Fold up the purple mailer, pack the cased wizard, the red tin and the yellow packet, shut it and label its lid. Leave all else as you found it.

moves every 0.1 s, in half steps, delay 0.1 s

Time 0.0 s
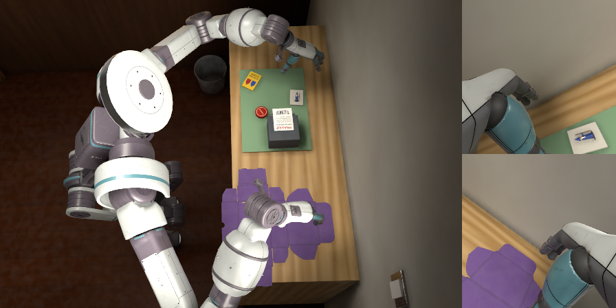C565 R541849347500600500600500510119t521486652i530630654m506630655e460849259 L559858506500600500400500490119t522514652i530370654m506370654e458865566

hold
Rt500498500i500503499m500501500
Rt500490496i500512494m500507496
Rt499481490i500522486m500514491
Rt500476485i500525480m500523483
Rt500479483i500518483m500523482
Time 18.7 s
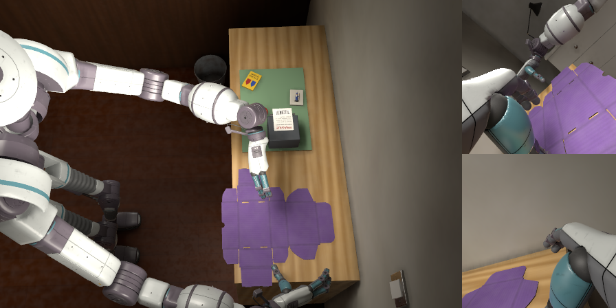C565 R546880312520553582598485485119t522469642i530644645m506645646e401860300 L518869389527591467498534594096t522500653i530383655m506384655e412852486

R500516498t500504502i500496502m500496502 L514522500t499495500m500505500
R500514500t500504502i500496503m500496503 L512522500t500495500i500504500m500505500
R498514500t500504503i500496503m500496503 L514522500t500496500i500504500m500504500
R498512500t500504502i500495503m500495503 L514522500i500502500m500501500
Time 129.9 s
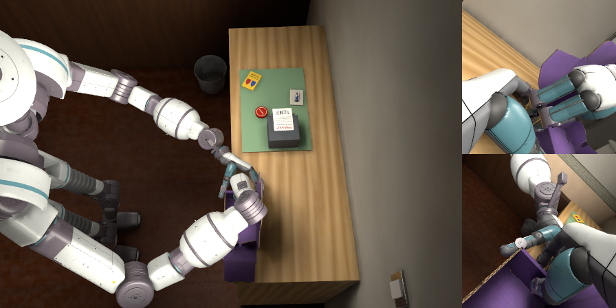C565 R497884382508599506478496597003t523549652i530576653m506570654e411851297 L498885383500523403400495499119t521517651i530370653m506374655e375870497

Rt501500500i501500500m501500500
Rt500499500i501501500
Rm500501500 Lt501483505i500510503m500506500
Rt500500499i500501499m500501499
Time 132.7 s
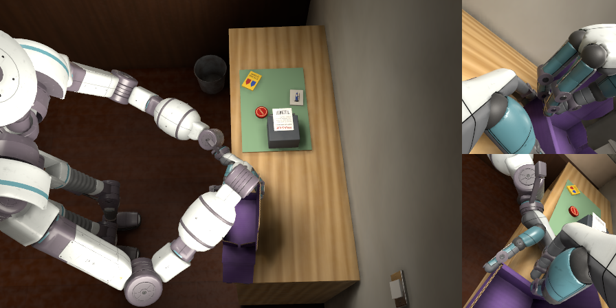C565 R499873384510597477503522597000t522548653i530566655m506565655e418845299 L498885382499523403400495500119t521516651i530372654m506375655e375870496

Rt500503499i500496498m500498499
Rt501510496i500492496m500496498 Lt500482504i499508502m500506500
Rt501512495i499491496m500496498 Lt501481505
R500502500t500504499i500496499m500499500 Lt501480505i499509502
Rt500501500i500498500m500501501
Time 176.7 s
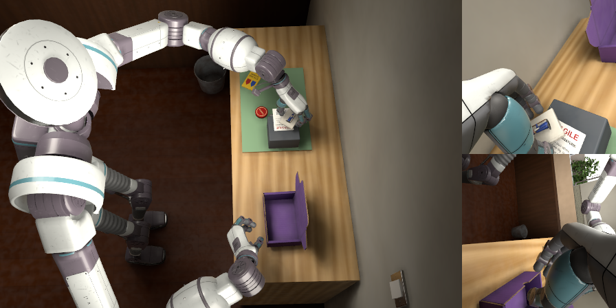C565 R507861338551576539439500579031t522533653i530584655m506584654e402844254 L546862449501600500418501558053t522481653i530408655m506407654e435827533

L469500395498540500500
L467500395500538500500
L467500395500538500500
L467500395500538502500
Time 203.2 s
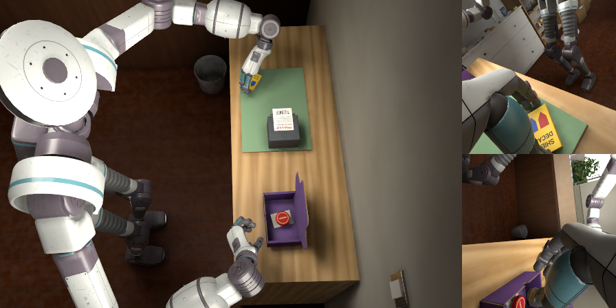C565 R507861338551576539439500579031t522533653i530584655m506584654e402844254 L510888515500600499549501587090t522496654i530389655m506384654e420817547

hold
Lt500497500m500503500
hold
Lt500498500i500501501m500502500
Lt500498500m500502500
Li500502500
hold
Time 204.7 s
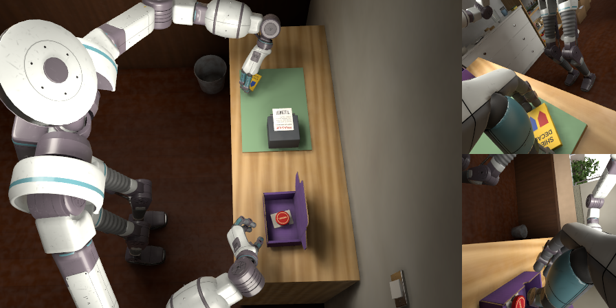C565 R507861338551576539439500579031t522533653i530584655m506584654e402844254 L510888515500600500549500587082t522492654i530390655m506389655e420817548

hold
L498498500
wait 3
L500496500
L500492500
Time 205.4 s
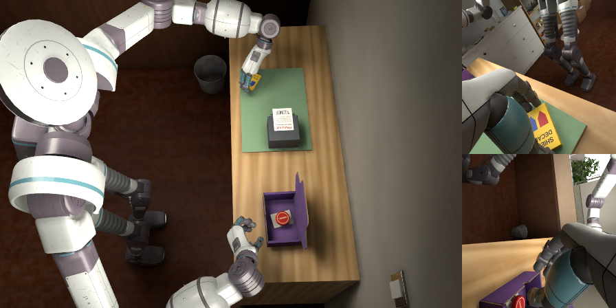C565 R507861338551576539439500579031t522533653i530584655m506584654e402844254 L510888515500600500549500587082t522492654i530390655m506389655e419816548

L500486500i500502500e503488504
L500484500
L500480500
L500482498
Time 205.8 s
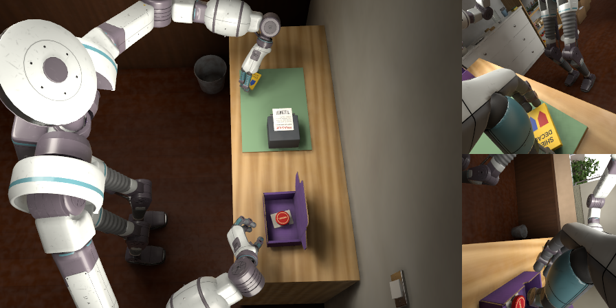C565 R507861338551576539439500579031t522533653i530584655m506584654e402844254 L510885515500600500549500587082t522492654i530390655m506389655e419814549

hold
L500494500
hold
hold
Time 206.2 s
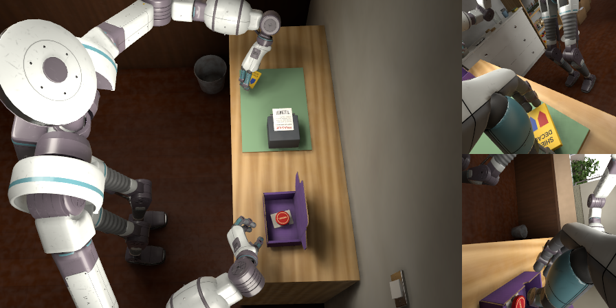C565 R507861338551576539439500579031t522533653i530584655m506584654e402844254 L510883515500600500549500587082t522492654i530390655m506389655e419814549

Lm500502499
L502478498
L501436496t500496500
L504408485500498500500i500502500
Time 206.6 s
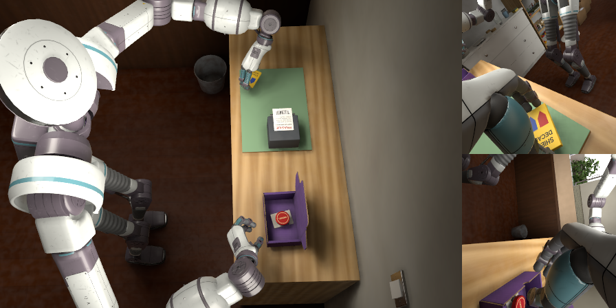C565 R507861338551576539439500579031t522533653i530584655m506584654e402844254 L510880515500600500549500587082t522492654i530390655m506390654e419813549

L504412471500496500500
L507436447498492500500
L512460426500486502500e512498496
L515482405500484502500e519508489
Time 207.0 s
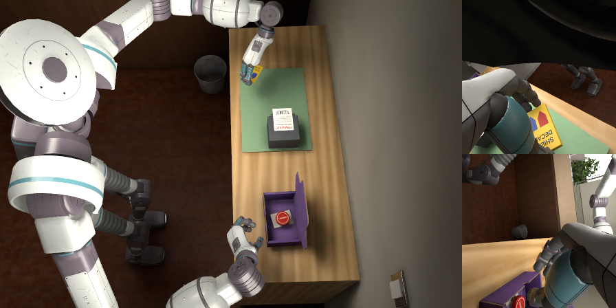C565 R507861338551576539439500579031t522533653i530584655m506584654e402844254 L511864507500600500545500589081t522492654i530390655m506390654e419809551

L517492393498482500500
L517498387498480500500
L516500385498480500500
L518502382498480498500
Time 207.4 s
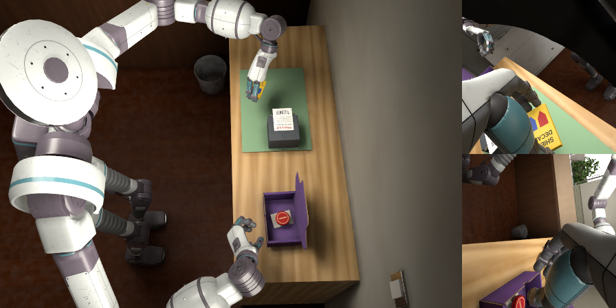C565 R507861338551576539439500579031t522533653i530584655m506584654e402844254 L515862486499600500533500594081t522492654i530390655m506390654e424812548

L518500384498480498500e530524472
L518502384500480498500
L518500384500480498500
L516502383498480498500
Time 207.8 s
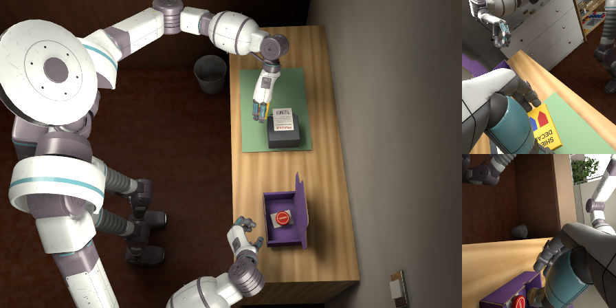C565 R507861338551576539439500579031t522533653i530584655m506584654e402844254 L518862462500600500519500598081t522492654i530390655m506390654e430818541

L516500385498480498500
L518502384498478500500
L518500382498478500500e542522450
L518502384500480498500
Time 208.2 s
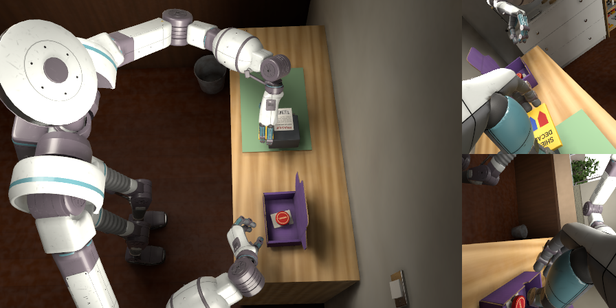C565 R507861338551576539439500579031t522533653i530584655m506584654e402844254 L522862439499600500505500600081t522492654i530390655m506390654e438824532

L518500384500480498500
L516502385500480498500
L516500383498480498500
L516502385498482498500
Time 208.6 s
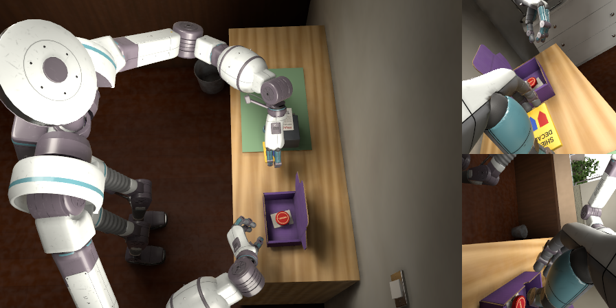C565 R507861338551576539439500579031t522533653i530584655m506584654e402844254 L525862415499600500491500600081t522492654i530390655m506390654e448828520

L518504384500482498500
L518508384500486498500
L518512384500490498500
L517520387500494498500e541514418
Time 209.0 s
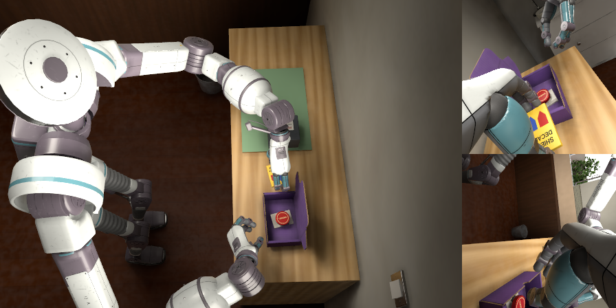C565 R507861338551576539439500579031t522533653i530584655m506584654e402844254 L529863392499600500480500598081t522492654i530390655m506390654e457833505

L516522385
L517524387
L519522386
L514520409
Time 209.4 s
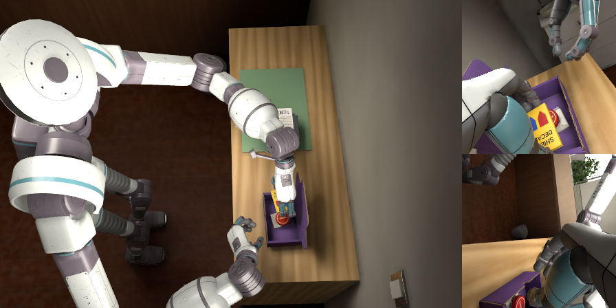C565 R507861338551576539439500579031t522533653i530584655m506584654e402844254 L532867369499600500478500597081t522492654i530390655m506390654e465835487

L508510453
L503504490
hold
hold
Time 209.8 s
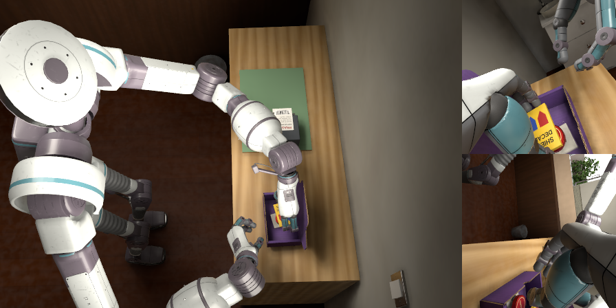C565 R507861338551576539439500579031t522533653i530584655m506584654e402844254 L534869360500600500478500597081t522492654i530390655m506390654e468836477

hold
hold
hold
L502502500
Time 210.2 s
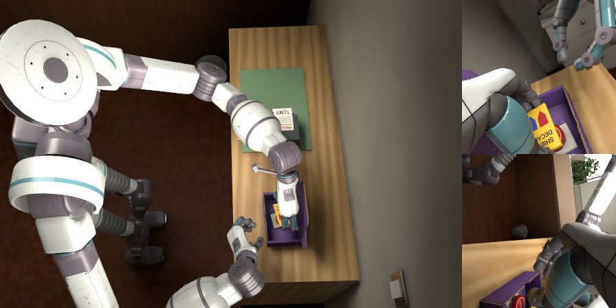C565 R507861338551576539439500579031t522533653i530584655m506584654e402844254 L534869360500600500478500597081t522492654i530390655m506390654e468836477

hold
hold
hold
L500526498
L498550498
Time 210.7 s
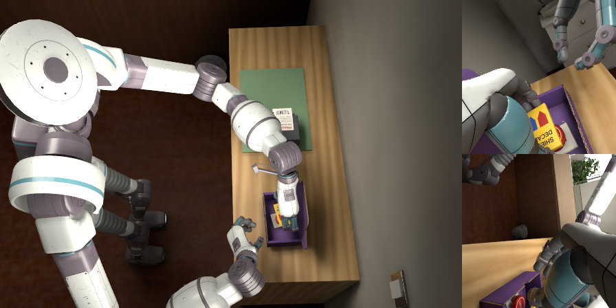C565 R507861338551576539439500579031t522533653i530584655m506584654e402844254 L534869360500600500478501598081t522492654i530390655m506390654e468836477

L498556500
L500538500
L500528500
L500526500
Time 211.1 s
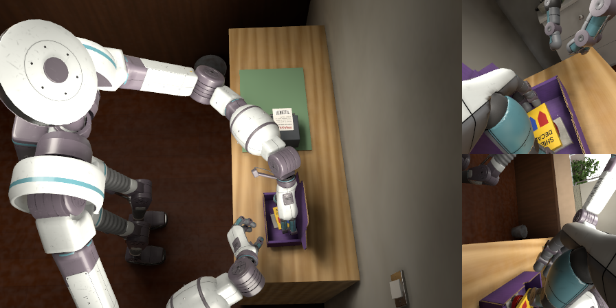C565 R507861338551576539439500579031t522533653i530584655m506584654e402844254 L534879359500600500478500598081t522492654i530390655m506390654e466840476

L500516500
hold
hold
Lt500498500i500501500m500501500
Lt501500500i500500501m500501500
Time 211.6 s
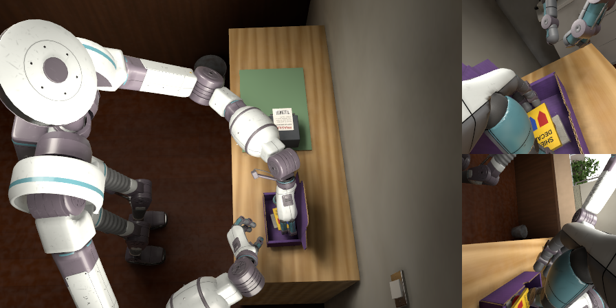C565 R507861338551576539439500579031t522533653i530584655m506584654e402844254 L534882359500600500478500598082t522492654i530390655m506390654e465841476

Lt500501500i500499500m500499500
L500500500
L500482500t500501500i500499499m500498500
L500450500498498500500t500501500i500498500m500498500
L498426500498492500500t500502499i500503500m500504500e516474514
L492420501498488500500i500506500
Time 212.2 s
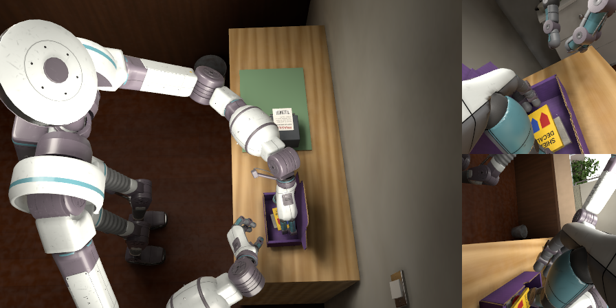C565 R507861338551576539439500579031t522533653i530584655m506584654e402844254 L534878359500600499477501597085t522493654i530388654m506388654e466840476

L488426504496482499500i500505500m500505501
L484430504494476499500t500497500i500501500m500500501
L480436505492468499500t500492500i500502500m500501500
L480440503492466499500t500496500m500503500
